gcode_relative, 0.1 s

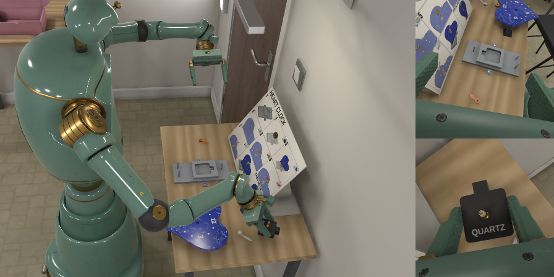R 616 -387 65, 55 -25 -80, -42 -91 -1, 55. L 495 139 282, 4 -83 -56, -100 -5 1, 110. Base. Camera 185 -1157 1252, 17 70 -69, 98 -17 7

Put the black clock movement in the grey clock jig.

T1 G91 G1 X-14.8 Y15.0 Z7.6 A-0.1 B0.1 C1.4 S44.7
